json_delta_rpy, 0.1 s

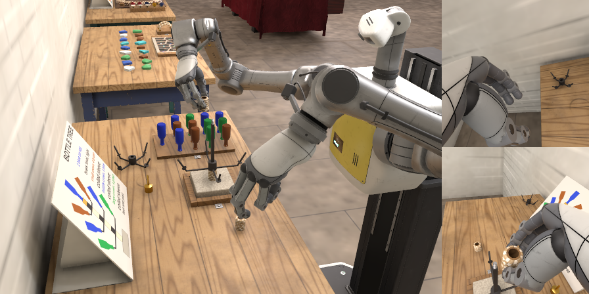R 506 -218 1066, -38 26 -89, 57 82 0, 23, tips 15 29 134, 25 68 135, 7 68 135, -11 46 60. L 529 383 1127, 7 -16 -98, -91 -43 0, 43, tips 14 -21 134, 26 -80 136, 7 -80 135, -11 -44 71. Base. Camera 738 971 1577, -21 -85 -48, -97 23 1

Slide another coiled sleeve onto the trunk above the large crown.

{"right": {"position": {"x": -3.2, "y": 3.5, "z": 0.1}, "rotation": {"roll": 0.4, "pitch": -0.1, "yaw": 0.4}, "grip": 0.08}, "left": {"position": {"x": 0.3, "y": 0.5, "z": -0.3}}}
